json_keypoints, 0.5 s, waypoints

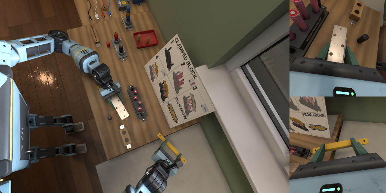R 722 -226 142, 63 41 -66, 54 -84 0, 79. L 501 74 18, 25 -68 -69, -94 -35 1, 49. Base. Camera 517 -154 919, 16 26 -95, 97 -21 11
{"right": {"points": [646.3, -274.6, 221.5, 695.6, -184.3, 142.4, 748.9, -267.4, 142.5]}, "left": {"points": [471.1, 155.5, 100.8, 468.2, 62.2, 17.8, 533.2, 86.3, 17.4]}, "base": [0.0, 0.0, 0.000]}

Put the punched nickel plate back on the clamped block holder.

{"right": {"points": [646.2, -274.5, 221.3, 698.2, -188.3, 142.2, 746.2, -263.1, 142.2]}, "left": {"points": [471.6, 155.4, 133.9, 473.5, 63.9, 50.8, 528.8, 84.4, 50.5]}}
